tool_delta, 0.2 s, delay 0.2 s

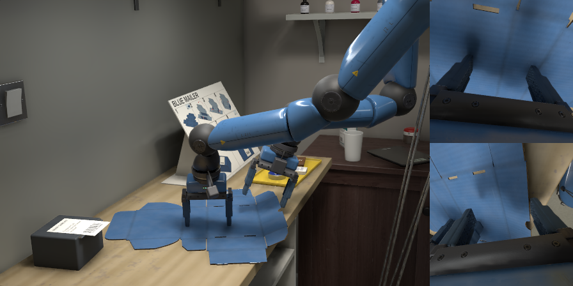R 114 490 1356, -36 93 0, 93 36 -2, 94. L -34 524 1287, 0 98 21, -100 0 2, 93. Base. Camera 541, -1 25 97, 100 3 0

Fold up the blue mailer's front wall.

R503451492508501500500 L505492520501500502501 B500500500
